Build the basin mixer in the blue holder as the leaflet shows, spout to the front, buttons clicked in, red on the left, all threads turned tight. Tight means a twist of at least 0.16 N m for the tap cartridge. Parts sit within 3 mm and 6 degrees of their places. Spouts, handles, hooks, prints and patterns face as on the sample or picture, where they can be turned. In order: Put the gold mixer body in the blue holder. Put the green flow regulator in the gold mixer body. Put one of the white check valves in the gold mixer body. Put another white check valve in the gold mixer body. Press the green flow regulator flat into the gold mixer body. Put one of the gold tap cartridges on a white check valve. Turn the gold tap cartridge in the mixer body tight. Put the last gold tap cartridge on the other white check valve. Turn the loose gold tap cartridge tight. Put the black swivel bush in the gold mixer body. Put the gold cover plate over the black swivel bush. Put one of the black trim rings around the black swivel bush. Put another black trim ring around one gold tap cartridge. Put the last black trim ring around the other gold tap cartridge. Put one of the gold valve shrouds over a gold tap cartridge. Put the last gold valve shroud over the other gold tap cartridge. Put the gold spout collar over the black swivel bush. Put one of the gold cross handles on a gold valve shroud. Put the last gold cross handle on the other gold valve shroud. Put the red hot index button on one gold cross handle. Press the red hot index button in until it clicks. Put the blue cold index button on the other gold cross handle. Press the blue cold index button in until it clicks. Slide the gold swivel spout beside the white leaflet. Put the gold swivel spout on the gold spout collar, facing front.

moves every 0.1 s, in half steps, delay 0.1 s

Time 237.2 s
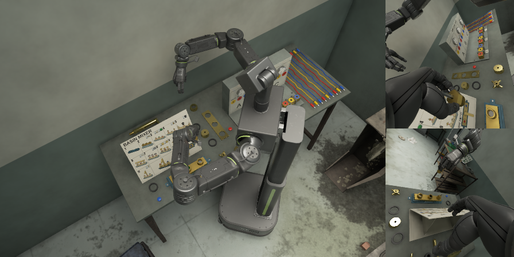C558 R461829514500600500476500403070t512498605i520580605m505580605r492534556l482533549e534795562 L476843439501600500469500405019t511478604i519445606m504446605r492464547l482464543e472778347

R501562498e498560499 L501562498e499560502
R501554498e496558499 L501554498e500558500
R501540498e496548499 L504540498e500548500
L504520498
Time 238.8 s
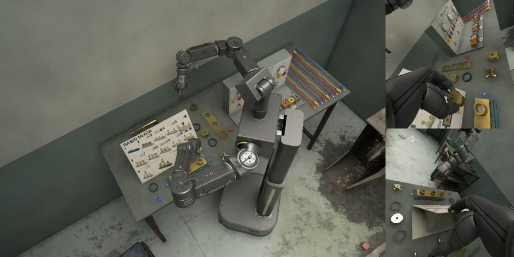C558 R461842514500600500476500403070t512498605i520580605m505580605r492534556l482533549e534808562 L477875439502600499469500405019t511478604i519445606m504446605r492464547l482464543e468799351

L510602498
L510598498502498501500
L508588499t504474490i498520492m501510495
L508570499
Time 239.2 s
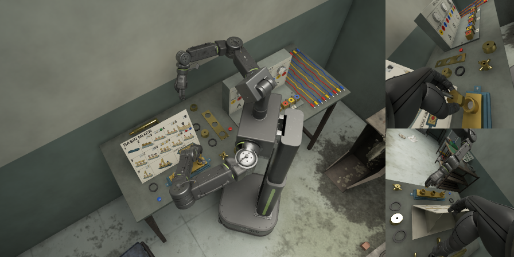C558 R461842514500600500476500403070t512498605i520580605m505580605r492534556l482533549e534808562 L478895439501600499470500405019t511478604i519445606m504446605r492464547l482464543e466812354

L506544499
hold
hold
hold
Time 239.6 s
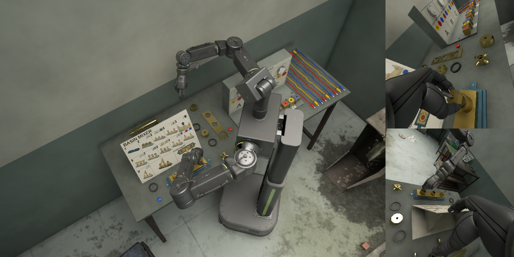C558 R461842514500600500476500403070t512498605i520580605m505580605r492534556l482533549e534808562 L479902439501600499471500404020t511478604i518445605m504446605r492464547l482464543e465818356

L503498500500498500500
hold
hold
hold
hold
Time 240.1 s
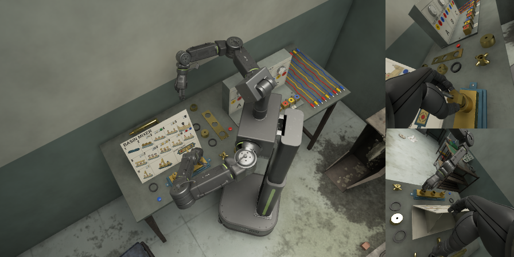C558 R461842514500600500476500403070t512498605i520580605m505580605r492534556l482533549e534808562 L479902439501600499471500404020t512478604i518445605m504446605r492464547l482464543e465819356

L502500501499500504500
L499504504
L499506504499502504500
L500510503
L502510501
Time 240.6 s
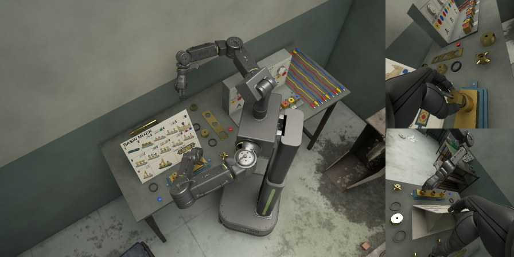C558 R461842514500600500476500403070t512498605i520580605m505580605r492534556l482533549e534808562 L478903440500600499471499404020t512478604i518445605m504446605r492464547l482464543e465819356

L503510500
L501510498
L501510498
L501510498
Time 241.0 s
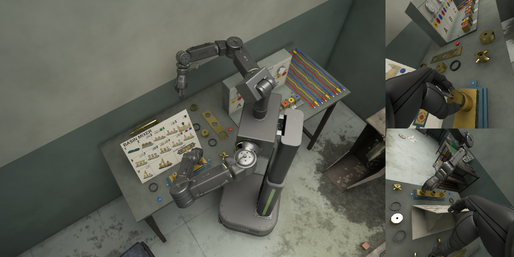C558 R461842514500600500476500403070t512498605i520580605m505580605r492534556l482533549e534808562 L478905440499600499471499404020t512478604i518445605m504446605r492464547l482464543e465820357

L504510498
hold
hold
hold
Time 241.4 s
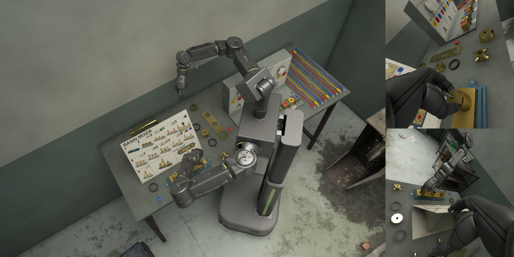C558 R461842514500600500476500403070t512498605i520580605m505580605r492534556l482533549e534808562 L478907440499600499470499404020t512478604i518445605m504446605r492464547l482464543e465821358

L501500498499514502500e494494511
L501500498499532502500e492496517
L504500498500544500500
L504500498500548500500
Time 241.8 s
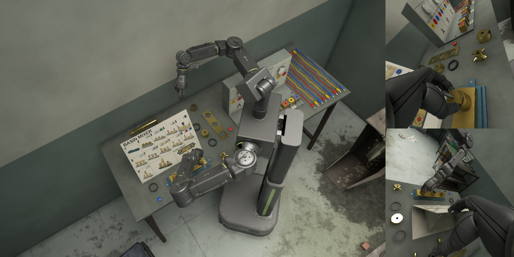C558 R461842514500600500476500403070t512498605i520580605m505580605r492534556l482533549e534808562 L478907440498600499464498407020t512478604i518445605m504446604r492464547l482464543e464821359

L504500498500548500500t502473490i499519492m501509497
L504500498500550500500
L504500498500550500500
L504500498500550500500
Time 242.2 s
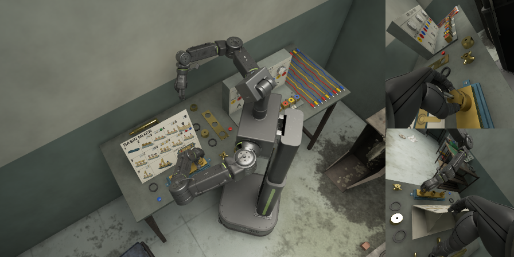C558 R461842514500600500476500403070t512498605i520580605m505580605r492534556l482533549e534808562 L478907440498600500439499421020t511478604i519446605m505446605r492464547l482464543e463823361

L501500498499548502500e491510534
L501500498499548502500
L503500500499548502500
L501500498500548500500t506472490
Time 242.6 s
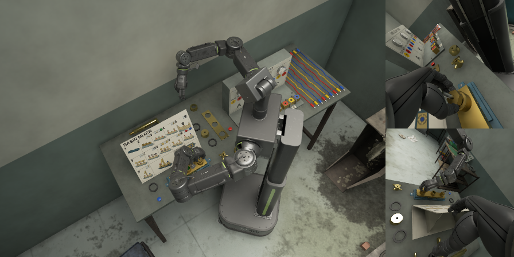C558 R461842514500600500476500403070t512498605i520580605m505580605r492534556l482533549e534808562 L479907440498600500419499442020t510479604i520446605m505446605r492464547l482464543e462825366

L501500498500548500500
L502500497500546500500e492502539
L504500498499532502500
hold
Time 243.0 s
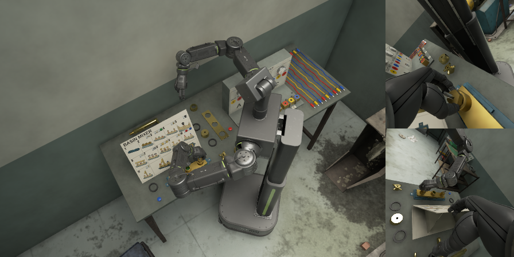C558 R461842514500600500476500403070t512498605i520580605m505580605r492534556l482533549e534808562 L479907440499600501406499467020t511479604i520446605m505446605r492464547l482464543e461826371

hold
hold
Lt503485496i499509497m500504498
Lt500499500i500500501m500501500
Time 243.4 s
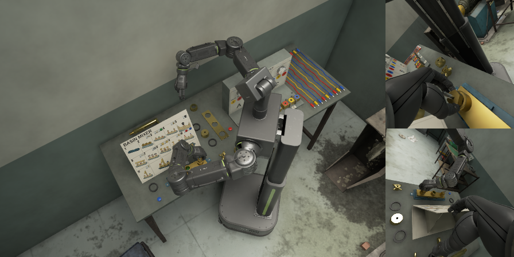C558 R461842514500600500476500403070t512498605i520580605m505580605r492534556l482533549e534808562 L479907441498600500403498474020t511479604i520446605m505447605r492464547l482464543e461826373

L501500498t500501500i500499500m500499500
Lt500501500i499498500m500498500
Lt500501499i500498499m500497500
Lt500502500i500497500m500497500
Lt501507500i500492500m500491500r500502502l500502502
Lt502511500i500487500m500486500r500501503l500501502
Lt502514500i500484500m500483500r500502506l500501504
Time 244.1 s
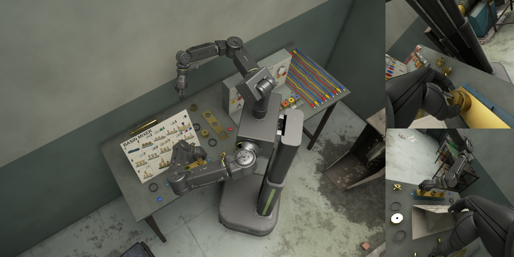C558 R461842514500600500476500403070t512498605i520580605m505580605r492534556l482533549e534808562 L479907441498600500404498474027t511482604i520442605m505443605r492464547l482464543e460826374

Li500488500l500501502
Lr500500503l501502503
Lt500502500r500500502l501501503
Ll501500503
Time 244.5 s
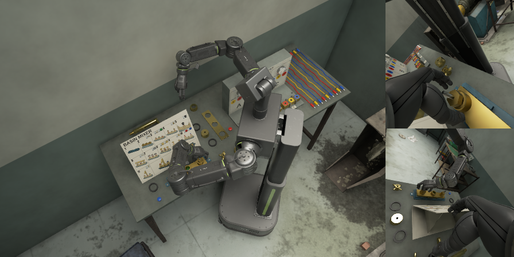C558 R461842514500600500476500403070t512498605i520580605m505580605r492534556l482533549e534808562 L479907441498600500404498474058t513497604i520425605m505425605r492466553l482467547e460826374

Lr500500502
hold
Ll500500501
L502502497
L504506495500500497500
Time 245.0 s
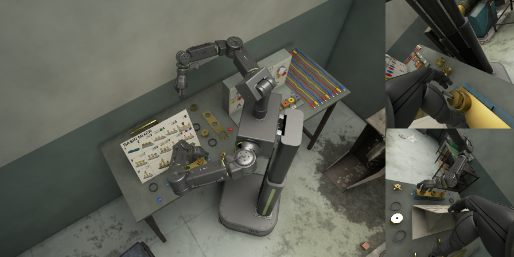C558 R461842514500600500476500403070t512498605i520580605m505580605r492534556l482533549e534808562 L479907441498600500404498474060t512497604i520425605m505425605r492466555l482467550e460826374

L509508505500494497500
L516506525500482497500
L523502539501468498500
L528500538501462498500
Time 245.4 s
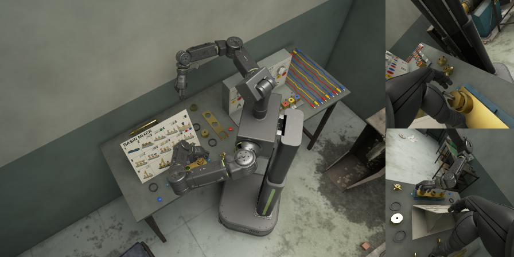C558 R461842514500600500476500403070t512498605i520580605m505580605r492534556l482533549e534808562 L480908442500600500404499471060t512497604i520425605m505425605r492466555l482467550e461827374

L530500529502460501500
L527500524502460501500e498494499
L525498517502460501500e498490496
L522498510501460498500t503496501e498488493
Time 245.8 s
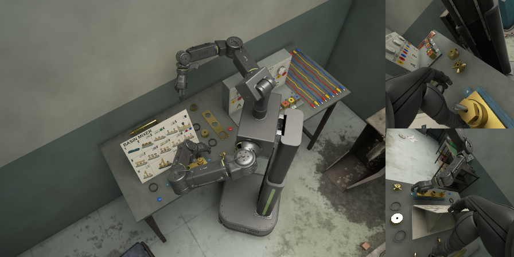C558 R461842514500600500476500403070t512498605i520580605m505580605r492534556l482533549e534808562 L484908449499600500415499447063t510500604i520425605m505425605r492466555l482467550e461828375

L522498502500460500500t504495501
L519500495500458500500t506495501
L516500487500458500500t508496501
L508500481501458498500
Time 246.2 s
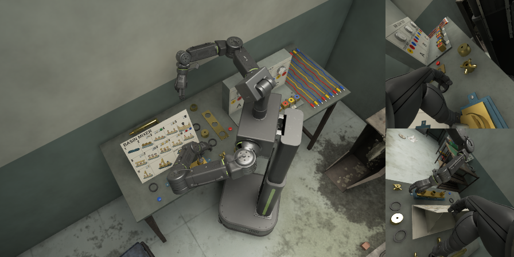C558 R461842515500600500476500403070t512498605i520580605m505580605r492534556l482533549e534808562 L487908450499600499430499429056t508494604i520425605m505425605r492466555l482467550e460825374

L499500476501460498500t508503500e510500459
L489500476503460500500t505505500e516510448
L482500478502458501500t503507499
L475500480500458500500t500508499
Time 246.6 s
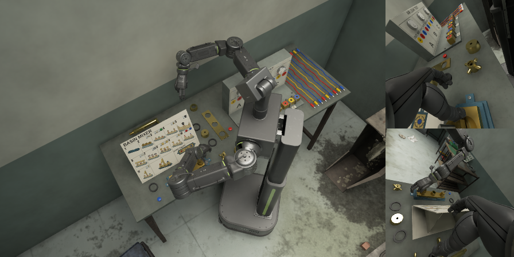C558 R461842514500600500476500403070t512498605i520580605m505580605r492534556l482533549e534808562 L487908447500600500449500414054t517491605i520425605m505425605r492466555l482467550e461824368

L468500485500460500500t498508499
L465500493500460500500t496507499
L464500500500460500500t495504500
L465498505500460500500t496499500
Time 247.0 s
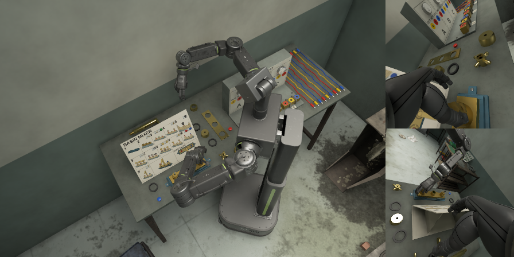C558 R461842514500600500476500403070t512498605i520580605m505580605r492534556l482533549e534808562 L481908445500600500472500404062t516500604i520425605m505425605r492466555l482467550e465826360

L467498512502460501500t496497501
L471498517500460503500t496495500
L475500521500460503500t498494500
L483500525500460500500t499494500
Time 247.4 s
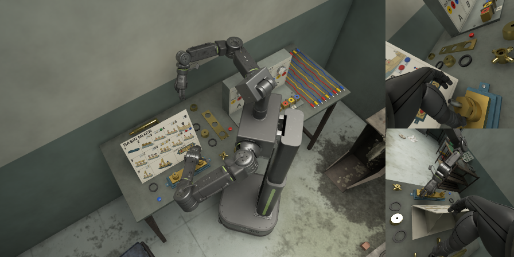C558 R461842514500600500476500403070t512498605i520580605m505580605r492534556l482533549e534808562 L476908446500600500492500400063t512501604i520425605m505425605r492466555l482467550e468832357

L490498525502460501500t500494501
L498498524502460501500t502494501
L507498521502460501500
L512500514500460500500t505496501
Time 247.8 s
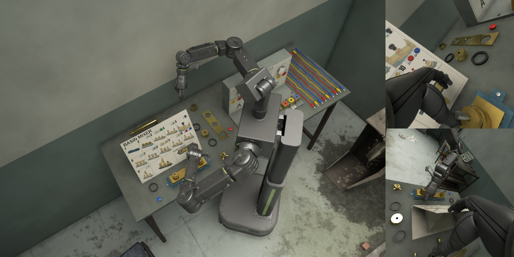C558 R461842514500600500476500403070t512498605i520580605m505580605r492534556l482533549e534808562 L473908451500600500519500402059t508496604i520425605m505425605r492466555l482467550e471840357

L518500507500460500500t506498501
L520500498500460500500
L519500489502460501500t506503500e522534498
L518500481502460501500t506505499e523528493
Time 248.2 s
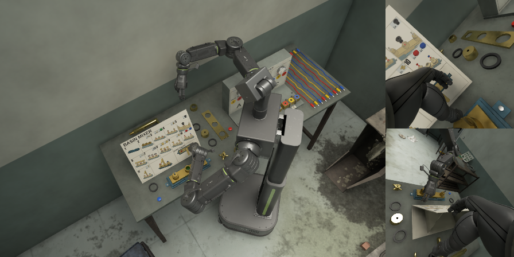C558 R461842515500600500476500403070t512498605i520580605m505580605r492534556l482533549e534808562 L475908452500600500542500409052t512490605i520425605m505425605r492466555l482467550e474847358

L516500474500466503500t504507499
L512500472500476500500t501509499
L507500469t499509499
L501500470500494500500t497508499
